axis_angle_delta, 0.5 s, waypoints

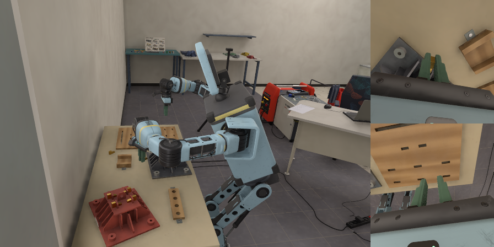R 440 -351 1011, 1 1 -100, 26 -97 -1, 22. L 527 140 932, 1 1 -100, 76 -65 0, 9. Base. Camera 320 1347 1677, -1 -92 -40, -100 -1 5

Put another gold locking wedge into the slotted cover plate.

right position: 0.0 0.0 0.0
left position: -4.9 -3.8 3.9; rotation: 0.00 0.01 -1.00 29.1; gripper: 0.0
base: 0.0 0.0 0.0
